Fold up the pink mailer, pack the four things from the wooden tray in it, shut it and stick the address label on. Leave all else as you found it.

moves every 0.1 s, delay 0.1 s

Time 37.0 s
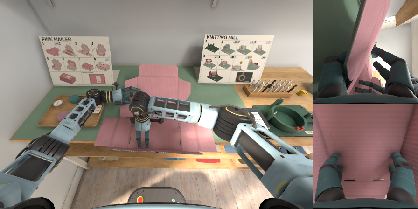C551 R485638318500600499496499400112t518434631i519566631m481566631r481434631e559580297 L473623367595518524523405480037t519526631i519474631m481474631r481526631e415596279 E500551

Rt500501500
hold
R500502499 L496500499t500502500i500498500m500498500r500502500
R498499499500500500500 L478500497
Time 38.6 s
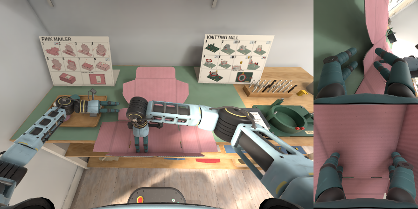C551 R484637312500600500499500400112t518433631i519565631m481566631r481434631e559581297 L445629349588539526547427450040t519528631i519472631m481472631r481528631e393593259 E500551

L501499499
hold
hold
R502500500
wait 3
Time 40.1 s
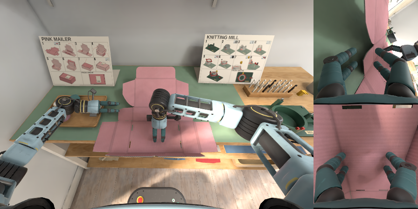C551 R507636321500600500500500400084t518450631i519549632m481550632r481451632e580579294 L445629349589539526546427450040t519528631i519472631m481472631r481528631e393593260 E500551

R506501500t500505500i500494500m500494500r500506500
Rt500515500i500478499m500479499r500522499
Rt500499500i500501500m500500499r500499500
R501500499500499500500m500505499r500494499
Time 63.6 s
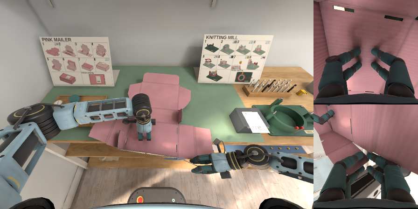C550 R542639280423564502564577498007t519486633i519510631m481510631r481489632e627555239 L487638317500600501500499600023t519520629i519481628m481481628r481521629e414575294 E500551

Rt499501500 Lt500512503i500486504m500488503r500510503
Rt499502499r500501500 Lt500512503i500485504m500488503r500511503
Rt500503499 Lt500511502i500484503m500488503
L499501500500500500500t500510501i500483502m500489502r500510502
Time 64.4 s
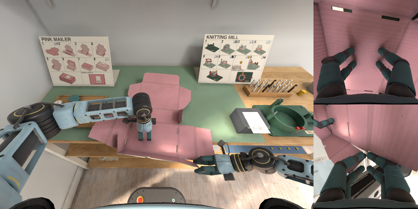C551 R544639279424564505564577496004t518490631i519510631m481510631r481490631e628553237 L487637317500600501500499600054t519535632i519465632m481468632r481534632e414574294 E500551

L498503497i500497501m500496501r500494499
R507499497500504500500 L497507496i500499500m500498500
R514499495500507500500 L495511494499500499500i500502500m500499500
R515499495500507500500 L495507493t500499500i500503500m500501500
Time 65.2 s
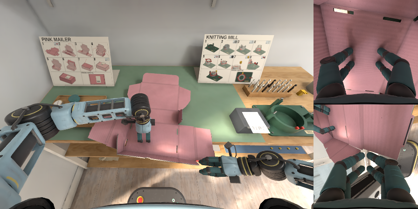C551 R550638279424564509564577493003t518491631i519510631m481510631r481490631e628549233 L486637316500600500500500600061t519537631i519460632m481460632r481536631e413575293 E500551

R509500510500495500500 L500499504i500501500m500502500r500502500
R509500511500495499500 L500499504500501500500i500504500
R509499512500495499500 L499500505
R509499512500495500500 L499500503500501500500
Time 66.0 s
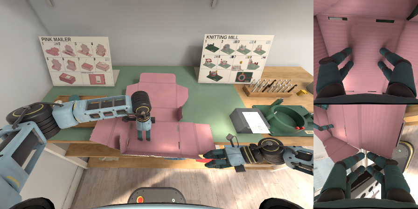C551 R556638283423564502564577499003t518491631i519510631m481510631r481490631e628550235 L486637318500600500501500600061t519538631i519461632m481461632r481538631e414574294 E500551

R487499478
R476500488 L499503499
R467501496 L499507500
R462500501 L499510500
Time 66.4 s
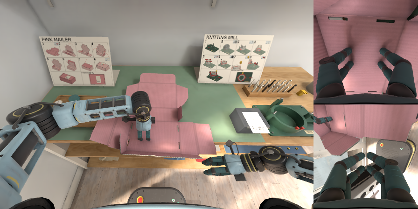C551 R550639278424564502564576499003t518491631i519510631m481510631r481490631e628550235 L486637318500600500501500600061t519538631i519461631m481461632r481538631e414575294 E500551

R462500502 L499511499
R472499502 L499512499i500501500
Rt500499501 Li500501500m500501500
Lm500502500
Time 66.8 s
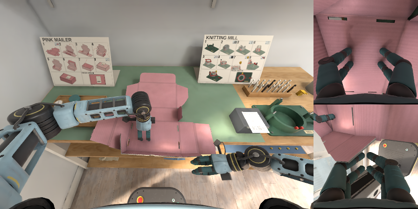C550 R540639279423564502564577500003t518490631i519510631m481510631r481490631e628555240 L486638319500600500501500600061t519538631i519461631m481461631r481538631e414575295 E500551

Lt500499500
R499500501 Li500502500m500502500
hold
R499498501499501500500 Lr500499500
R500495502499502500500 Li500502501
R502491505500503500500t500500499 Lm500503500
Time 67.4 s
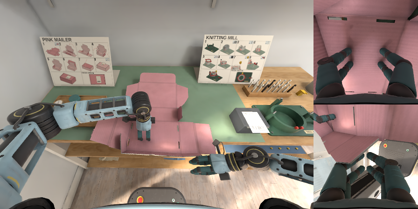C550 R540638279423564502564577499004t518490632i519510631m481510631r481490631e628555240 L486638319500600500501500600061t519538631i519461630m481461630r481538631e414575295 E500551

R505490509 Lm500503501
R508489516 Li500503501
R508487523
R505484530 Lm500504501
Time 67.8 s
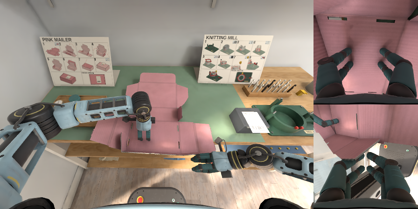C550 R542635283423564504564577498004t518490631i519510631m481510631r481490631e628553239 L486638319500600500501500600061t519539631i519461631m481461631r481538631e414575295 E500551

R497482534 Li500503501r500499501
R488482535 Lt499498501
R478483533
R471486528 Li500503501m500504501
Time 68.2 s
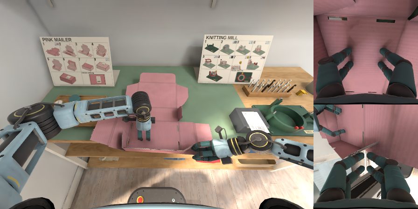C550 R540629293423564503564577498003t518490630i519510631m481510631r481490631e627556244 L486638319500600500501500600061t519539631i519461631m481461631r481538631e414575295 E500551

R467489521500501500500t501499501
R466493514
R467496508 Li500504501m500505501
R469499503
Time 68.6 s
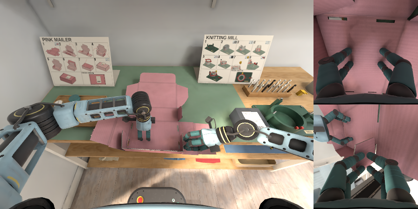C550 R530625300424564504564577497004t519490631i519510631m481510631r481494630e625563252 L486638319500600500501500600061t519538631i519461631m481461631r481538631e414575295 E500551

R469503497t499500500r500495502e492512519
R472504494r500495502e493509517
R477505492r500495501
R482505492r500496501 Lm500506500
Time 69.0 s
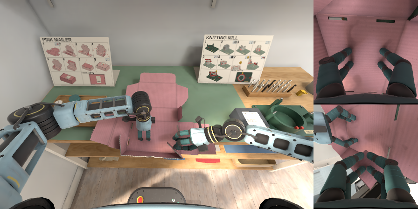C550 R520626299423564504564577497004t518490631i519510631m481510631r481491631e622567259 L486637319500600500501500600061t519538631i519461631m481461631r481538631e414575295 E500551

R487505493r500499500
R495496500502499501500t500490500i500511500m500512500r500490500 Lt500497500i500505500
R508481513505497502500t500478500i500523500m500527499r500479500 Lr500498500
R517467524513493505500t500473500i500528500m500538498r500474500
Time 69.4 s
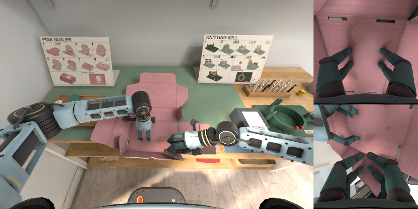C550 R516626298423564504564577499012t518485631i519514631m481514631r481485632e622567259 L486637319500600500501500600061t519538631i519461631m481461631r481538631e414575295 E500551

R519460527525487509500m500535496
R516460529535482513500m500517498r500488499
R513463532539479515500m500500501
R512469540539479515500m500492502 Lm500507500
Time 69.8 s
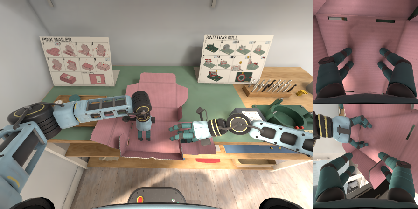C550 R522613307416553509553579531060t518462631i519538631m481548629r481462632e624563254 L486637319500600500501500600061t519539631i519461631m481461631r481538631e414575295 E500551

R510477549537481515500
R509485558535482514500
R508491564533483514500
R508495568532484513500 Li500505500
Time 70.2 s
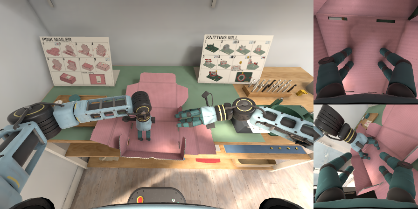C550 R526605323407535506528563573061t518461631i519539631m481540631r481461631e620570262 L486637319500600500501500600061t519539631i519462631m481461631r481539631e414575295 E500551

R508496570531485512500m500499500e460531547
R506498559526488510500e460522545 Lt499496500
R503498537516493506500 Li500506500
R500500516508497503500
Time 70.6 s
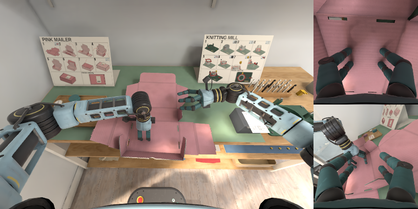C550 R529603345402520498506537593061t518461631i519539631m481540631r481461631e607579276 L486638319500600500501500600061t519538631i519461631m481461631r481538631e414575294 E500551

Lm500508500
R499500501
Lm500508500
Li500507501m500509500
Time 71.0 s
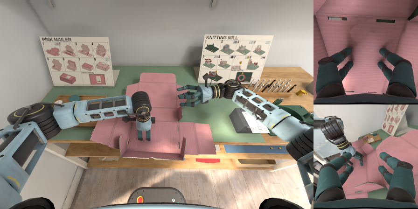C550 R529603347402519498504533594061t518461631i519539631m481539631r481461631e606580277 L486638319500600500501500600061t518538631i519461631m481462631r481538631e414575295 E500551

Lt500496501
Lr500497501
R499501501
hold
Lt500497500
Li500508500m500506500
Lm500505500r500498500
hold
R500502500
R498513500 Lm500504500
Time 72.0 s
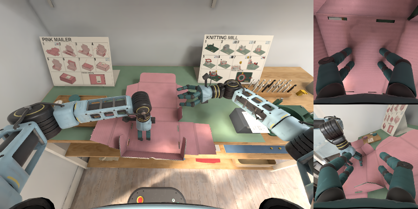C550 R529603347402519498504533594061t518461631i519539631m481539631r481461631e606580277 L486637319500600500501500600061t518538631i519461631m481464631r481538631e414575295 E500551

R497527500 L499512499
R495537500 Lm500503500
R495540498t500497500i500503500m500502500r500497500 Lt501497500i500509500
R495531488 Lm500502500
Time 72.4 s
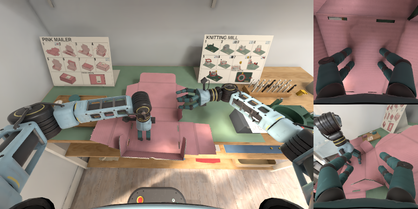C550 R528612347402519498504533594061t518461631i519539631m481539631r481461631e603584278 L486637319500600500501500600061t518538631i519461631m481464631r481538631e414575295 E500551

R496519476501500499500t500495500i500505500m500504500r500495500
R498505473i500504500m500504500
R498496476502500500500t500496500i500505500m500505500r500495500 Lm500501501
R499492481502500500500t500496500i500504500m500505500r500496500
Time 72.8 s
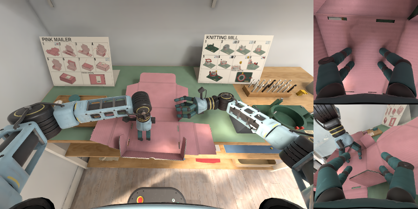C550 R527618340402519499505531595071t518456631i519543631m481545631r481457631e607585272 L486638319500600500502500600060t519538631i519461631m481464631r481538631e414575295 E500551

R498492482t500495500i500505500m500504500r500495500e511499484 Lt500498500m500500501
R498492482501500501500t500495500i500505500m500503501r500495500e509503482 Li500510500
R499493481501500503500t500495500i500506500m500503501r500495500e507506481
R499494481501500503500t500496500i500505500m500502501r500495500e506508480 Lm500499501
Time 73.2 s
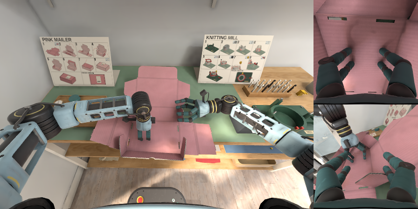C550 R526615334402519500505528596081t518451631i519548631m481553631r481452631e610585266 L486638319500600500502500600060t519538631i519461631m481464631r481538631e414575295 E500551

R499495481501500504500t500495500i500506500m500503501r500494500e505508480
R498497481501501504500t500496500e504509479
R499498480501501504500t500494500i500506500m500503501r500494500e503509479 Lm500498501
R499499480501501504500e502509479
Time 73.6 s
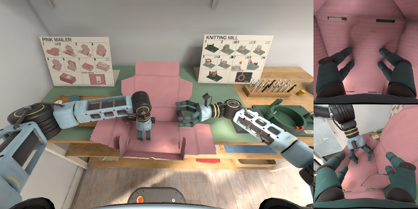C550 R526612328401515501505526596092t518446631i519554632m481559631r481446631e612588259 L486638319500600500502500600060t519538631i519461631m481464631r481538631e414575295 E500551

R499499481500500504500t500495500i500506500m500503501r500494500e501509479 Li500511500
R499500481499500504500e500510480 Lt500499501m500497501
R499501481498500504500t500495500i500505500m500503500r500495500e499510479
R499502481e498510479 Lm500496501
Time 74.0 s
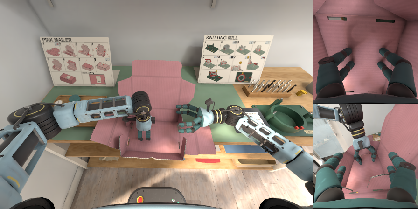C550 R526612321401511502505525597104t518440631i519560631m481564631r481440631e613591252 L486638319500600500502500600060t519538631i519462631m481464631r481538631e414575295 E500551

R498503482498501503500t500495500i500505500m500503500r500495500e497509479
R498504482e497509479
R498505483e496509480 Lm500495500
R499508486504500500500e493512482
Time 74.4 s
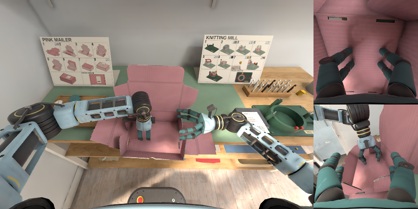C550 R526612315400509503505526597112t518434631i519565631m481569630r481435631e612594244 L486638319500600500502500600059t519538631i519463631m481464631r481538631e414575295 E500551

R499509490509499500500i500499500m500497501r500501500e483521480 Lm500494500
R499509495509499500500t500504501i500493502m500491503r500507502e481522484
R499506499506500500500t500506502i500490503m500488504r500510503e485517490 Lt500499500i500509500
R499505501t500508502i500488503m500486504r500512503e492509496 Lm500495501
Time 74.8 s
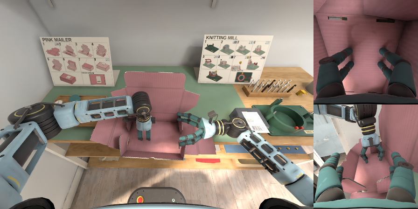C550 R526614311400508503505516599111t518436632i519563632m481566631r481437632e607600239 L486638319500600500501500600059t519538631i519463631m481462631r481538631e414575295 E500551

R499504502t500504501i500494502m500491502r500506502e495505499 Lt500499500
R500503503t500504501i500494502m500492502r500507502e496503501 Li500508500
R500503504t500501500i500499500m500497500r500502500e496503502
R500504504500500500500t500503500i500496500m500495500r500505500e496504501
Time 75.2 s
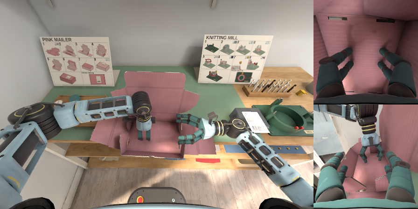C550 R526615312400509504505515599096t518442634i519554635m481555634r481446635e606601239 L486638319500600500501500600059t519538631i519463631m481461631r481538631e414575295 E500551

R499504504501500500500t500500499i500500499m500499500r500500499e495505501
R499504504t500502500i500497500m500496500r500503500e494505500
R500504504501500500500t500500499i500500499m500500499r500500499e494506500 Li500507500m500496500r500497500
R500505504501500500500t500503500i500496500m500497500r500504500e493507499
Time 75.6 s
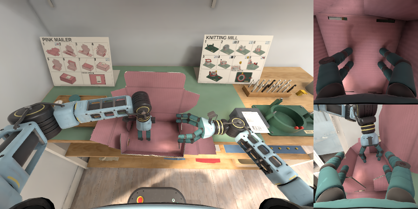C550 R526615313400509504505514599092t518444633i519552635m481551635r481448634e604602240 L486638319500600500501500600059t519538631i519463631m481462631r481538631e414575295 E500551

R499505503502500500500t500501499i500500499m500501499r500501499e491508499
R499506503502500500500t500504500i500496500m500498500r500505500e490508498
R499506503502500500500t500502500i500499499m500501499r500501500e488509497
R499506503503500500500t500504500i500495499m500497499r500504500e487511497 Lm500497501
